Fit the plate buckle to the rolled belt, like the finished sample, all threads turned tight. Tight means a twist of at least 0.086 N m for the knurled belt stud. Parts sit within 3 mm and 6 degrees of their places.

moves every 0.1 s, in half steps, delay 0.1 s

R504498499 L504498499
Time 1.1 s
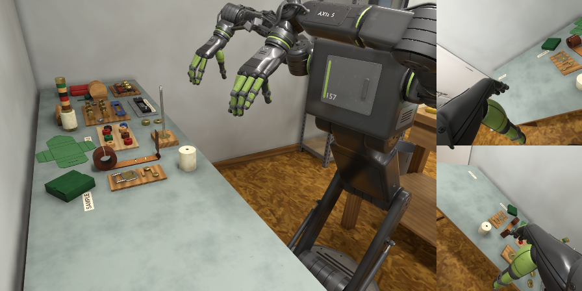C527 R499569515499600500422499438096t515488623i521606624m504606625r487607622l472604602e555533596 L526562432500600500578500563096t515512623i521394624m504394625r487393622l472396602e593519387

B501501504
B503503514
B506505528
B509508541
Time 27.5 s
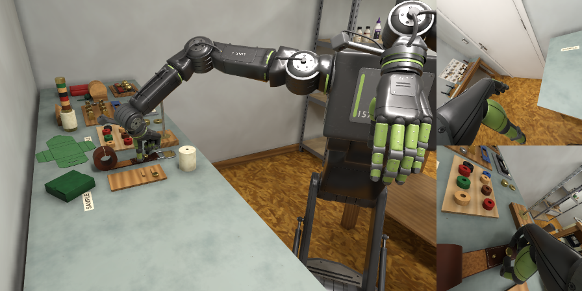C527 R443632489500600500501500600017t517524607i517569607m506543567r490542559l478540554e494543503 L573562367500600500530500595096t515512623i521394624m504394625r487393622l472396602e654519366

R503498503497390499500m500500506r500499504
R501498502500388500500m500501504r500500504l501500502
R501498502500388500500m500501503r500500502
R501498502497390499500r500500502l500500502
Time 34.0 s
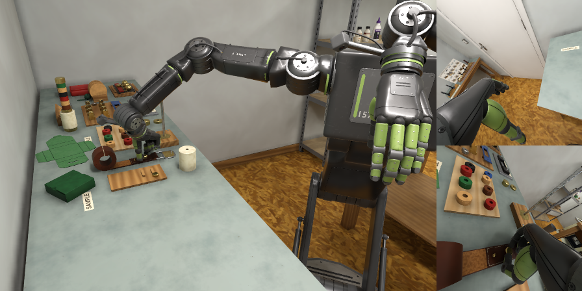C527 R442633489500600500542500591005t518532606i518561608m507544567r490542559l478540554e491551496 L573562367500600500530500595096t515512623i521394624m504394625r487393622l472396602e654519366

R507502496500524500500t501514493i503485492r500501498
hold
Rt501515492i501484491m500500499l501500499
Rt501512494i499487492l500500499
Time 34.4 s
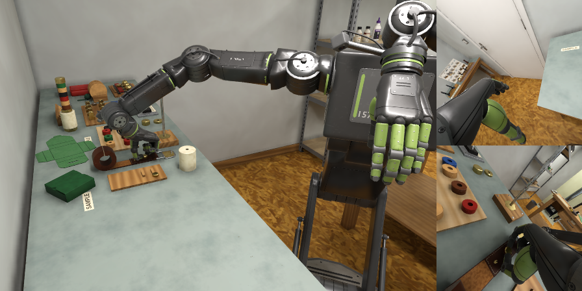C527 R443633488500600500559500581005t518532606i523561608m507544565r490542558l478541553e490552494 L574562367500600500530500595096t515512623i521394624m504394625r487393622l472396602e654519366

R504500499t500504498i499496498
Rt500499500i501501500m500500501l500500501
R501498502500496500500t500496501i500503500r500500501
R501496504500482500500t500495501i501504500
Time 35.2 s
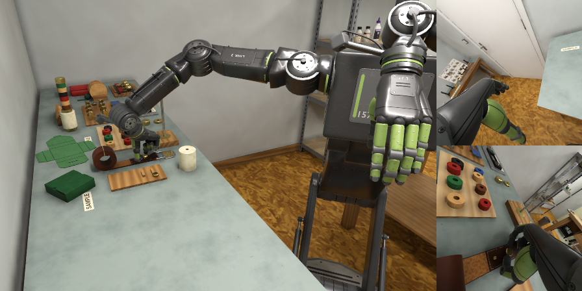C527 R442633489500600500512500599012t518528606i522566608m507544567r490542560l478541554e494544503 L573562367500600500530500595096t515512623i521394624m504394625r487393622l472396602e654519366

R501496502499388498500i497500500m500500505r500500502l501498503
R501496502500390500500m500500504r500500502l501499503
R500498500498388501500r500500502l501499502e539452544
R500498500497388499500i499500500l500500502
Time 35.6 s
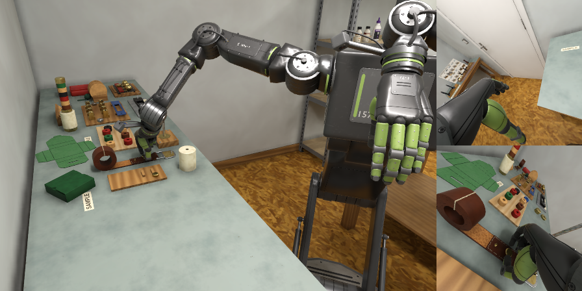C527 R441632489500600500425500567012t517528606i518566608m507543574r490541564l479539558e502533513 L573562367500600500530500595096t515512623i521394624m504394625r487393622l472396602e654519366

R500496500498390501500r500500502
R500496500498396501500r500499501l500500501
R503496501500436500500r500499501
R501496502500478500500r500499501
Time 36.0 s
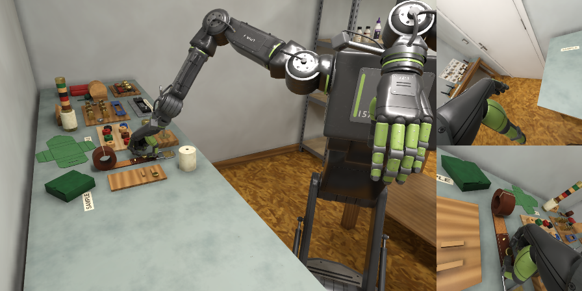C527 R442632489500600501400500503012t517528606i517566608m507543574r490541565l478539560e508527518 L574562367500600500530500595096t515512623i521394624m504394625r487393622l472396602e654519366

hold
hold
hold
hold
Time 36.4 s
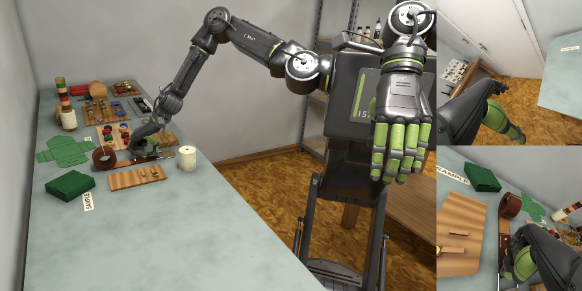C527 R441632489500600500400500502012t517528606i517566608m507543574r490540566l478539560e508527518 L573562367500600500530500595096t515512623i521394624m504394625r487393622l472396602e654519366

R503500501t500505500i500495500
R503502501
R503502501i500495500
R503502501500508500500t500498500i500499500
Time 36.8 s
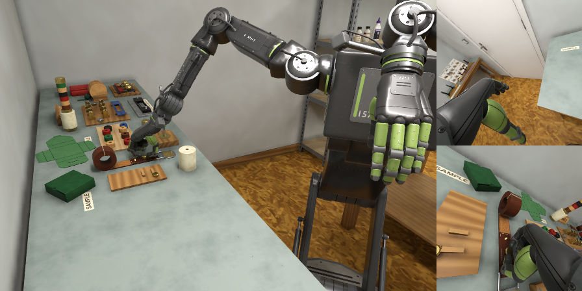C527 R442633489500600500400500503006t517531606i518561608m507543574r490540566l478539560e508527518 L574562367500600500530500595096t515512623i521394624m504394625r487393622l472396602e654519366

R502502499501548502500t501504498i501494497m500500499r500500499l501500499
R502500499501592502500t501511495i502489493m500500497r500500497l501500497
R504500499501612502500t501511495i502490494
R504500499500616500500t502512495i502489495m500500497r500500497l500500497
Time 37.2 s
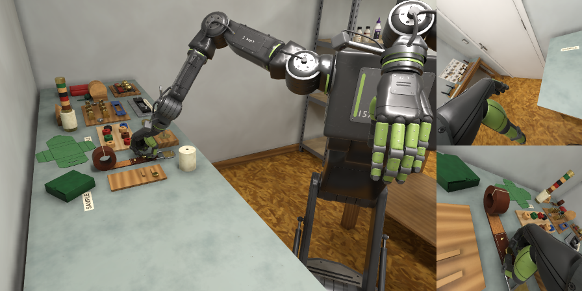C527 R442633489499600500423500564005t517532606i518560607m507543571r490540563l479539557e503532514 L574562367500600500530500595096t515512623i521394624m504394625r487393622l472396602e654519366

R506500498500618500500i502488494m500500497r500500497
R506500498502618499500t502513494m500500497l500501498
R506502498502616499500i503487493m500500497r500501498
R506502498502618499500t501514493i503486492m500500497r500501498l501501498
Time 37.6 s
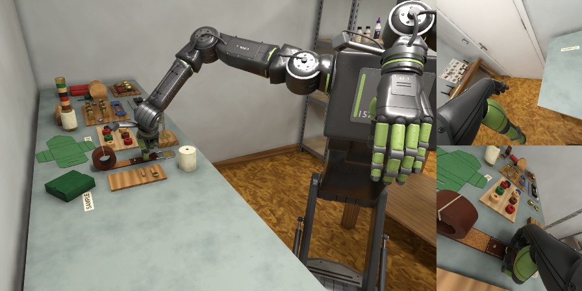C527 R442633489500600500490500599005t518532606i518560608m507543568r490540561l479540555e495543504 L573562367500600500530500595096t515512623i521394624m504394625r487393622l472396602e654519366

R505502496500616500500r500501498
R503502497501610502500t502515492i501485491m500501498r500501498l500501498
R503502497500568500500m500501498r500501498
R506502498500524500500i501485492m500501498r500501498l500501498
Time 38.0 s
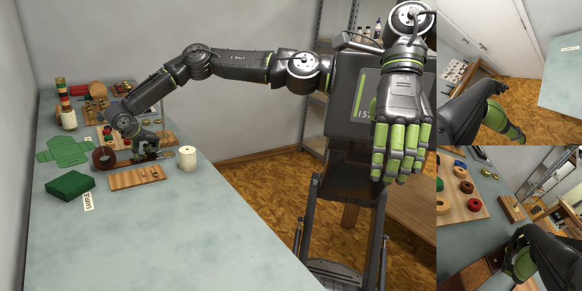C527 R442633488500600500558500581005t518532606i518560608m507544565r490541558l479541553e490552494 L573562367500600500530500595096t515512623i521394624m504394625r487393622l472396602e654519366

Rt501514493i503486492m500501498
Rr499501498
R503502501t501510495i498489493
R503500501t501503498i500496498r500500501
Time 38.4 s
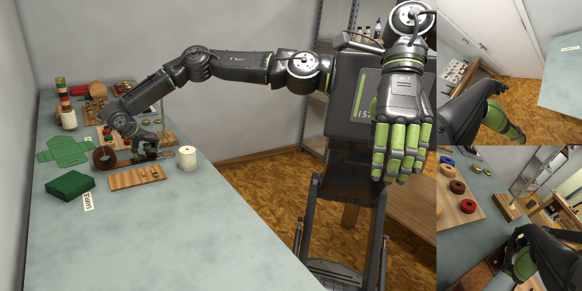C527 R443633488500600500560500580005t518533606i520561608m507545563r490542556l478541551e490552494 L573562367500600500530500595096t515512623i521394624m504394625r487393622l472396602e654519366

R503498501t501499500i502501500m500499501
R503496503500494500500t500496501i502503500
R500496506500482500500t500494501i501504500
R500496506500446500500t500496500
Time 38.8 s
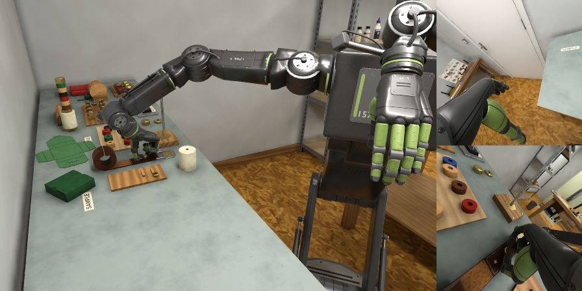C527 R442633489500600500550500587011t518528607i522564608m507544564r490542558l479541551e491551495 L573562367500600500530500595096t515512623i521394624m504394625r487393622l472396602e654519366

R500494506500408500500t499499500i498503500m500500505r500498503l500499504e520468548
R501494504497390499500m500500506r500499505l500499503
R501496502497388499500i497501500m500500506r500499503l501497504
R501498504500388500500m500500505r500500502l500499504
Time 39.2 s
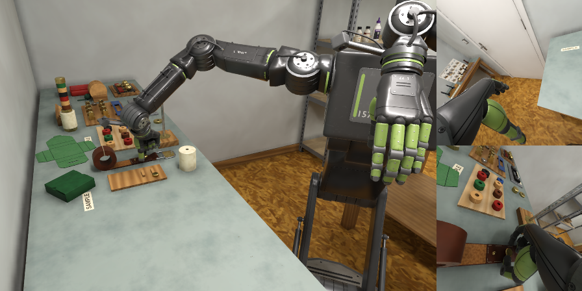C527 R442632490500600500471500596012t517528607i519566608m507544570r490541562l479539556e496543506 L574562367500600500530500595096t515512623i521394624m504394625r487393622l472396602e654519366

R501498502500388500500i498500500m500500504r500500502l500499504
R500496500497388499500r500500503
R500496500497388499500
R500496500498388501500r500500502
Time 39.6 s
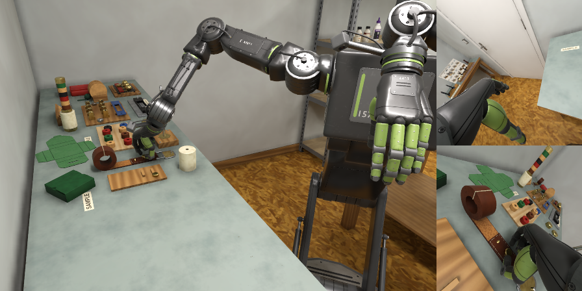C527 R441632489501600500414500550012t517528607i518566608m507544574r490540564l478539559e504532515 L573562367500600500530500595096t515512623i521394624m504394625r487393622l472396602e654519366

R500496500498396501500l501500501
R502496499498436501500
hold
hold
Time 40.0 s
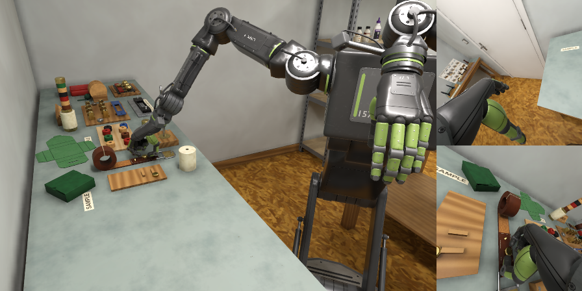C527 R442632489500600500400500502012t517528607i518566608m507544574r490541566l479539560e508527518 L573562367500600500530500595096t515512623i521394624m504394625r487393622l472396602e654519366

hold
R501498502500500500500
hold
Rt500505500i500495500
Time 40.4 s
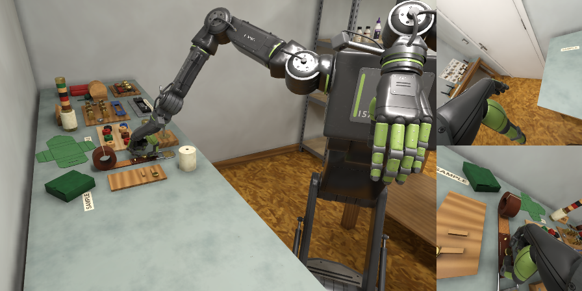C527 R441632489500600500400500502012t517528607i518566608m507544574r490541566l479539560e508527518 L573562367500600500530500595096t515512623i521394624m504394625r487393622l472396602e654519366

R502500499
R502502499i500495500
R502502499t500499500i500499500
R503504501501526502500t501502498i501496497m500500499r500500499l500500499
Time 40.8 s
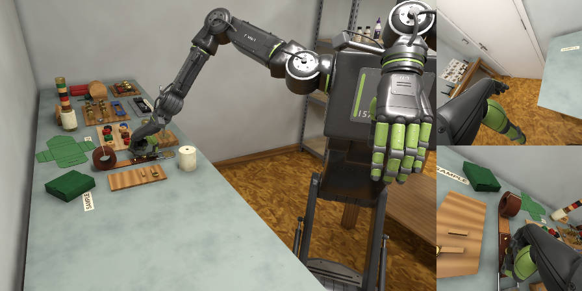C527 R441632489500600500400500502006t517532606i518561608m507544574r490541566l479539560e508528518 L574562367500600500530500595096t515512623i521394624m504394625r487393622l472396602e654519366

R503504501501574502500t501501499i501497498l500501498
R502502499500606500500m500500498r500500498
R504502499502614499500
R504502499502616499500l500500499
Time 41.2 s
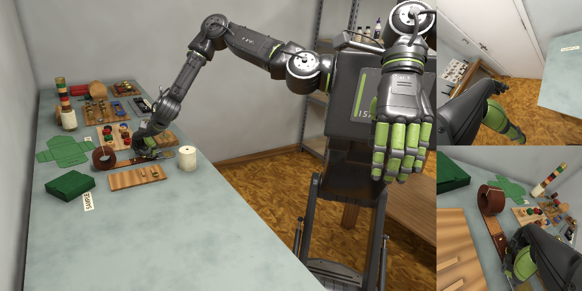C527 R442633490500600500423500564006t518532606i518561607m507544572r490541564l479540558e503534514 L574562367500600500530500595096t515512623i521394624m504394625r487393622l472396602e654519366

R504502499502618499500
R506502498503618501500
R506502498503616501500
R505502496500616500500
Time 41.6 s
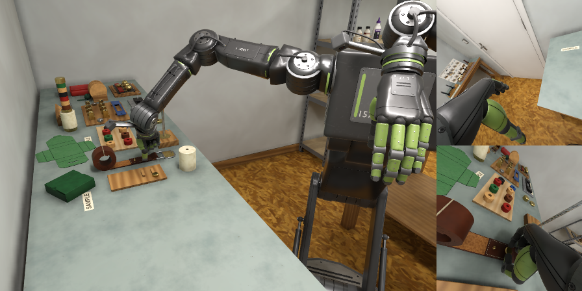C527 R442633489499600500500500600006t518532605i518561607m507544572r490540564l479539557e494545503 L573562367500600500530500595096t515512623i521394624m504394625r487393622l472396602e654519366

R505502496500618500500
R505502496500592500500
R506502498500544500500
R506500500500512500500
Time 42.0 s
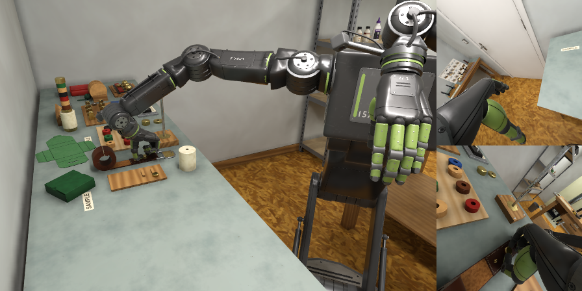C527 R442633488500600500559500581006t518532605i519561607m507544572r490540564l479539557e490552495 L573562367500600500530500595096t515512623i521394624m504394625r487393622l472396602e654519366

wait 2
Ri500499500
R504498501i500500501
R503496501500494500500t500498500i500502500
R501496504500482500500t500496501i500504500
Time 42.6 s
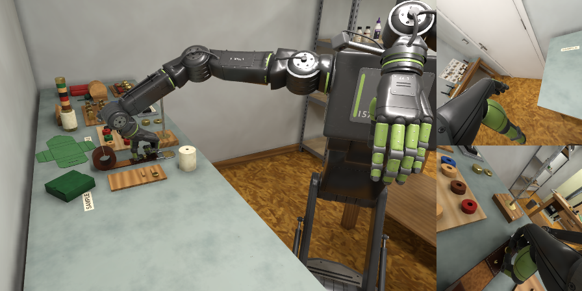C527 R443633488500600500559500581006t519532606i518561608m507544572r490540564l479539557e491552495 L573562367500600500530500595096t515512623i521394624m504394625r487393622l472396602e654519366

R502496506500446500500t500497500
R502496506500410500500i499503500m500500501r500500501l500500501e519470546
R501496504499390498500t499499500m500500502r500500502
R501496504499388498500l500500502
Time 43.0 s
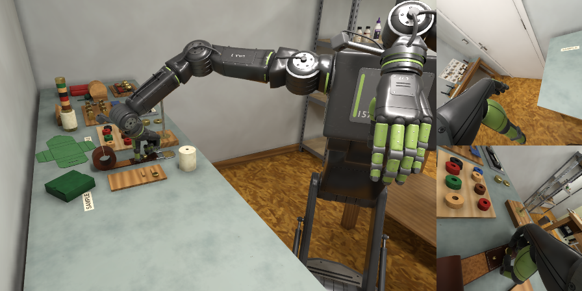C527 R442633489500600500502500600011t518528606i518566608m507544573r490540564l479539558e494546503 L573562367500600500530500595096t515512623i521394624m504394625r487393622l472396602e654519366

R501496504500390500500
R500496500498390501500
R500496500497388499500m499500501e540454546
R500496500497388499500
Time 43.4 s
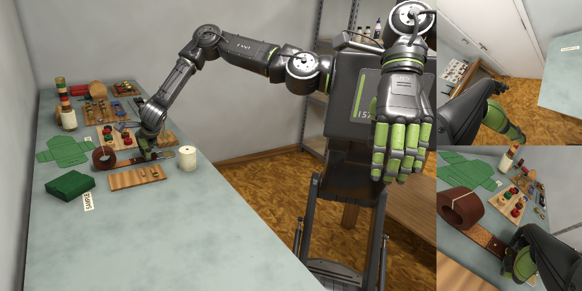C527 R442632490500600500434500575012t518528606i518566608m507544573r490540565l479539559e502535514 L573562367500600500530500595096t515512623i521394624m504394625r487393622l472396602e654519366

R500498500498388501500
R502498499498396501500
R503496501498436501500r500500501
R501496502500478500500
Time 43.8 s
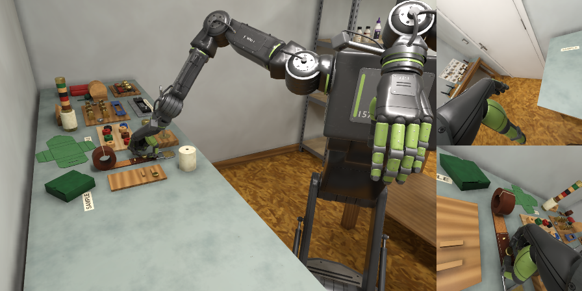C527 R442632489500600500400500504012t518528606i518566608m506544574r490540566l479539559e509528519 L574562367500600500530500595096t515512623i521394624m504394625r487393622l472396602e654519366

hold
hold
hold
hold
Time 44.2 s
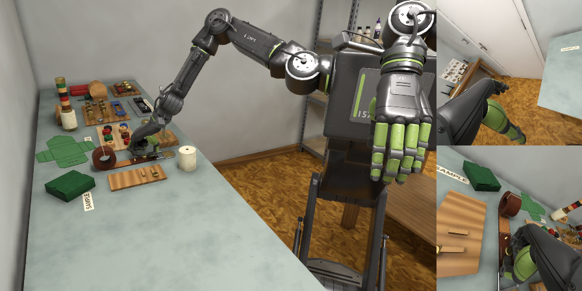C527 R441632489500600501400500503012t518528606i518566608m506544574r490540566l479539559e509528519 L573562367500600500530500595096t515512623i521394624m504394625r487393622l472396602e654519366

R500498500t500505500i500495500
R500500500
R500502500i501495500
R500502500498508501500t500500501i500498500
R502500499500548500500t500504498i501495497m500500499r500500499l500500499
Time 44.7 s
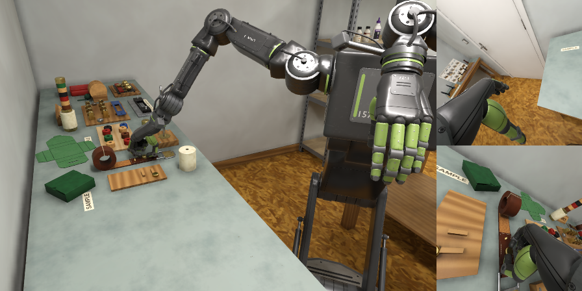C527 R441633489500600500400500505006t517531606i518561608m506544574r490540566l479539559e508529519 L574562367500600500530500595096t515512623i521394624m504394625r487393622l472396602e654519366

R503502501501592502500t501513493i502487492m500500497r500500497l500500498
R504502499501612502500t502515492i503486492l501500497
R504500499502616499500m500500497r500500497
R506500498502618499500t503517492i503484492m500500497r500500497l501501498
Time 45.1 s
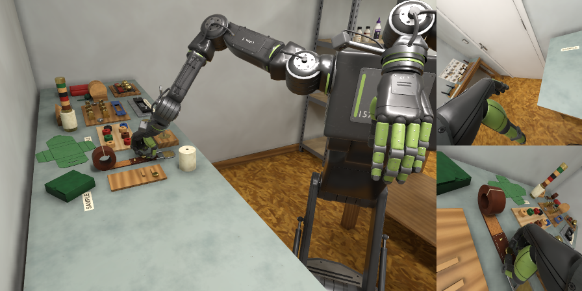C527 R442633490500600500431500572005t516532606i522560607m506544571r491540563l479540557e502536513 L574562367500600500530500595096t515512623i521394624m504394625r487393622l472396602e654519366

R507502496502618499500i500484491m501500497l500500498
R508502498502618499500m501500497r500500497l500500498
R510504497500616500500t504517491i504483490m500500497l500500498
R509504495500616500500m500500497r499500497l500501498
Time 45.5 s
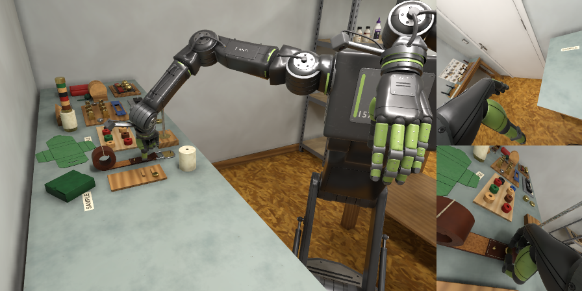C527 R442633489499600500511500599005t517532606i518561608m507544567r491540560l479540554e494546502 L573562367500600500530500595096t515512623i521394624m504394625r487393622l472396602e654519366

R509504495502608499500m500500497l500501498
R509504495502568499500t503516492i503484491r500501498l500501498
R507502496500526500500i503485491m500501498
Rt502515492r500501499l500501499
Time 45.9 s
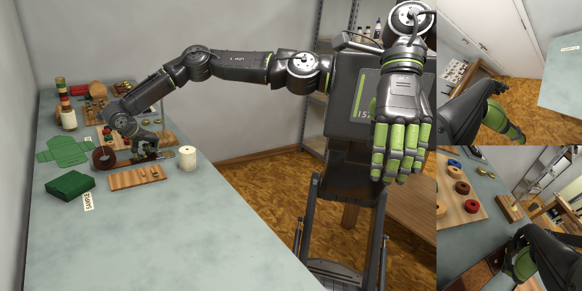C527 R442633488500600500559500581005t518532606i520561608m507544564r490541558l478541552e490552495 L573562367500600500530500595096t515512623i521394624m504394625r487393622l472396602e654519366

Rr499501499
Rt502511495i498488493r500501499
Rt501504499i498495498r501500500
R504500499t501499500i500501500l500499500
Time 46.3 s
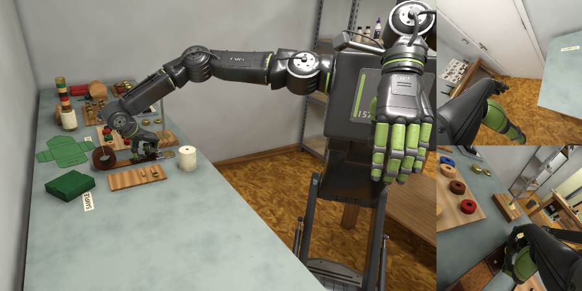C527 R443633488500600500560500580005t517533606i522561608m507545563r490542557l478542551e490552494 L573562367500600500530500595096t515512623i521394624m504394625r487393622l472396602e654519366

R504498501499494498500t500496501i501503500r500499501
R503498503499482498500t500495501i501504500
R502496506500446500500t500497500
R500494506498408501500i498503500m500499505r500499502l500500503e520466548
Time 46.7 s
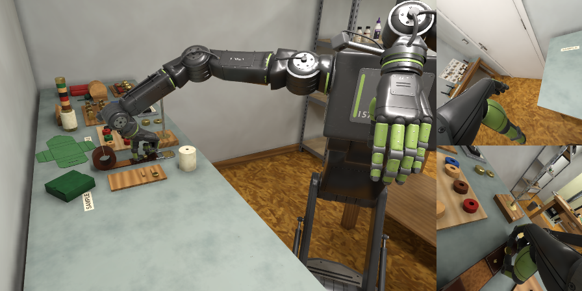C527 R442633489500600500550500586011t517528607i523564608m507545563r491541557l478541551e491550497 L573562367500600500530500595096t515512623i521394624m504394625r487393622l472396602e654519366

R502494506498390501500i496502500m500500506r499501505l501499503
R501496504500388500500i497501500m500500506r500500506l501499506
R501496502500388500500i497500500m500500506r500499504e534458552
R500496500499388498500i498500500r500499503l500499504
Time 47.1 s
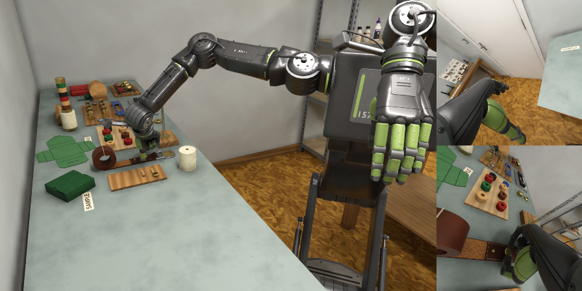C527 R442632489500600500461500592012t517528606i519566608m507544571r490540563l479540557e498541509 L574562367500600500530500595096t515512623i521394624m504394625r487393622l472396602e654519366

R500498500497388499500m500499503r500500502l500500502
R500498500498388501500l500500501
R500496500498390501500m500500501r500500501
R500496500500396500500
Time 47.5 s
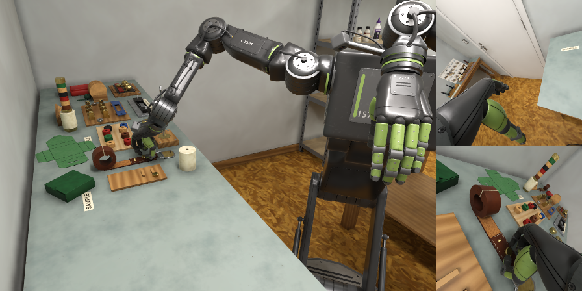C527 R441632489500600500409500541011t517528606i518566608m507543574r490540565l478539559e507531518 L573562367500600500530500595096t515512623i521394624m504394625r487393622l472396602e654519366

R501496502500434500500
R501496502
R500496500498498501500
hold
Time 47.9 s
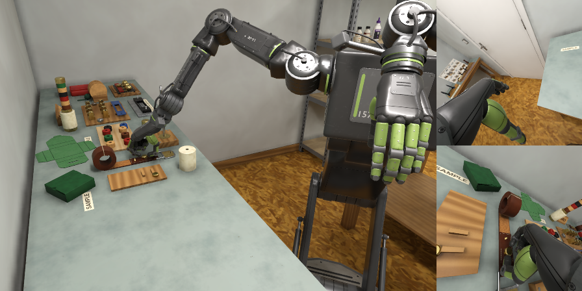C527 R441632489500600501400500502011t517528606i518566608m507544574r490540566l478539559e509528519 L573562367500600500530500595096t515512623i521394624m504394625r487393622l472396602e654519366

hold
R500500500t500505500i500495500
R500502500
R502502499i500495500
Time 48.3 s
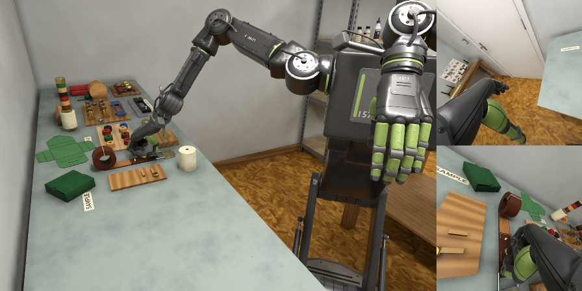C527 R441632489500600500400500502007t517531606i518562608m507544574r490540566l478539559e509529519 L573562367500600500530500595096t515512623i521394624m504394625r487393622l472396602e654519366

R503502501500508500500t500499500i500499500
R501502502500550500500t501503498i501495497m500500499r500500499
R503502501500592500500t501501499i501497498m500500498r500501498l500500499
R504502499501612502500t501503499i501497499m500500498e464546474
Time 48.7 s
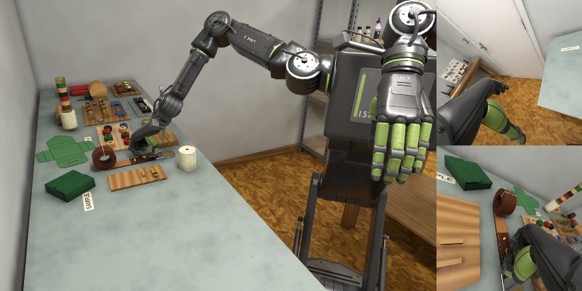C527 R441633490500600499411500546006t518532606i518561607m507544573r490541564l478540559e506532518 L574562367500600500530500595096t515512623i521394624m504394625r487393622l472396602e654519366

R504502499503616501500t501504499i501496499m500500498l501500498
R506502498502620499500i500495498m500500498r500500499
R506502498502620499500t500505498i500494498r500500498
R505502496502618499500
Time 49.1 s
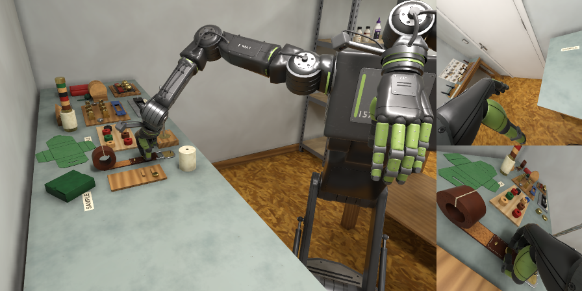C527 R442633489500600500469500595005t518532606i518561608m507544571r490541563l479540557e497542508 L573562367500600500530500595096t515512623i521394624m504394625r487393622l472396602e654519366

R507502496500616500500t500506498i501493497m500500499l500500499
R507502496500616500500t501506497m500500498
R506502494500610500500t501507497i502492496r500500499l500501498
R506502494500568500500i502491496r500501498
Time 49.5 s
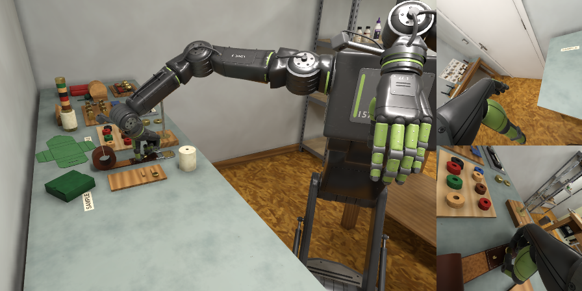C527 R442633489500600500557500583005t518532606i518561608m507544569r490541561l479540555e491552496 L573562367500600500530500595096t515512623i521394624m504394625r487393622l472396602e654519366

R507502496500524500500t500508496m500500499
Rt500509496i501490495
hold
Rt500507497i501492496m500500499l500500499
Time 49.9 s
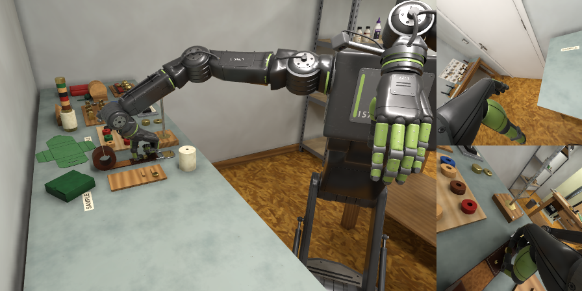C527 R443633488500600500560500580005t519532606i518561608m507544567r491542560l479541554e490553495 L573562367500600500530500595096t515512623i521394624m504394625r487393622l472396602e654519366

R506500498t500503499i501497499m500500499l500500499
R504498499t500499500i501501500m500500501l500500501
R504498501500496500500t500496501i500503500m500500501l500500501
R503496503500484500500t500496500i500504500
R502494506500446500500
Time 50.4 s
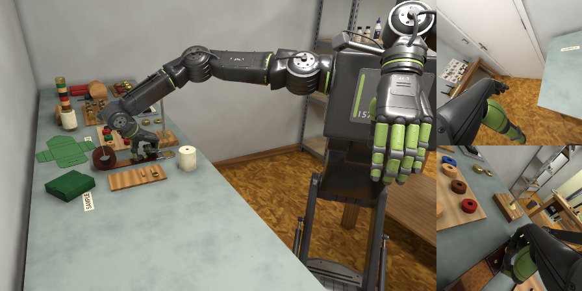C527 R443633488500600500555500583010t519529606i518564608m507544568r490542560l478541555e491552495 L573562367500600500530500595096t515512623i521394624m504394625r487393622l472396602e654519366

R502494506500408500500t499499500i499502500m500500503r500500502l500500502
R501494504499390498500m500500504r500498503l501499503e526462555
R501496504499388498500m500500504r500498503l501498503
R501498502497388499500m499500503r500499503l500499503
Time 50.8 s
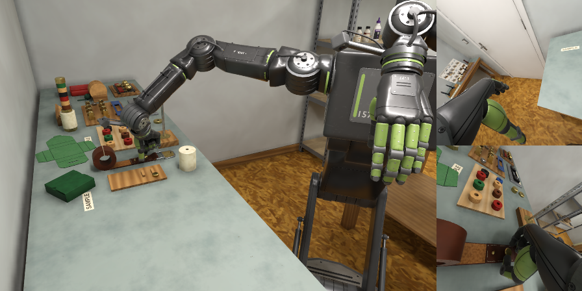C527 R442632489500600500482500598011t518528606i517566608m507544572r491540563l479539558e496544507 L574562367500600500530500595096t515512623i521394624m504394625r487393622l472396602e654519366

R501498502500388500500e540456554
R500496500498388501500r500500502l500500501
R499496498497388499500m500500501
R500496500500390500500
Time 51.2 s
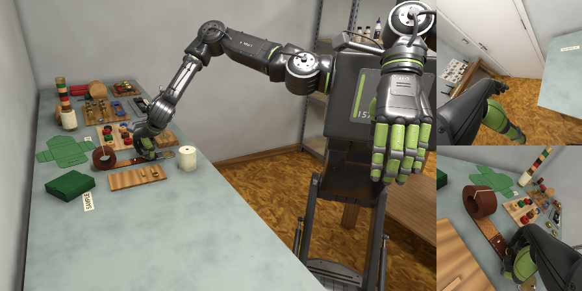C527 R442632489501600500409500542011t518528606i517566608m506544574r491540566l479539559e505534517 L573562367500600500530500595096t515512623i521394624m504394625r487393622l472396602e654519366

R500496500498398501500
R503496501498434501500
R501496502
hold
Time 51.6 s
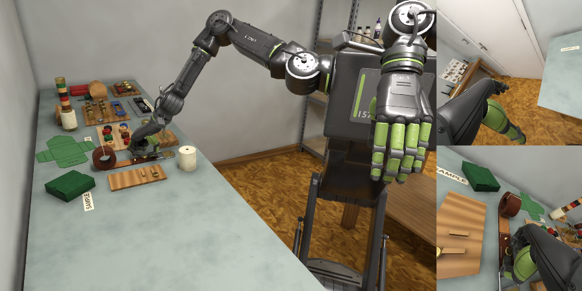C527 R442632489500600500400500503011t518528606i517566608m506543574r491540566l479539559e509529520 L573562367500600500530500595096t515512623i521394624m504394625r487393622l472396602e654519366

hold
R500498500500500500500
hold
Rt500505500i501495500
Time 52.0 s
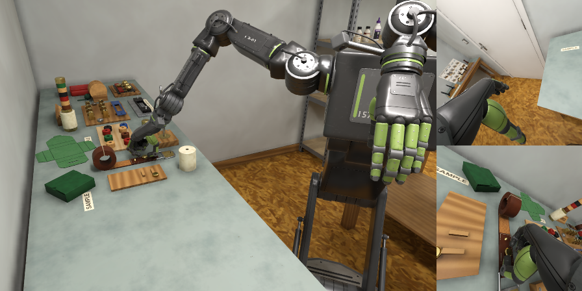C527 R441632489500600500400500503011t518528606i517566608m506543574r491540566l479539559e509529520 L573562367500600500530500595096t515512623i521394624m504394625r487393622l472396602e654519366

R503500501
R503502501i501495500
R503504501t500500499i500499499
R500504500500526500500t500506497i501493496m500500498r499501499l500500499
